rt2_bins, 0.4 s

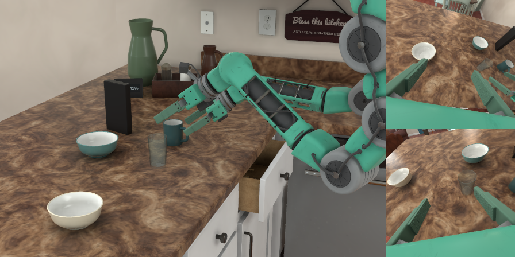R 601 -210 177, 77 30 -57, 36 -93 0, 104. L 537 74 318, 80 -8 -60, -10 -100 0, 104. Base. Camera -73 1393 798, 36 -87 -34, -93 -38 -1

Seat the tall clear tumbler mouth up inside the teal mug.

0 128 128 128 128 128 128 0 128 128 128 128 128 128 0 183 97 128
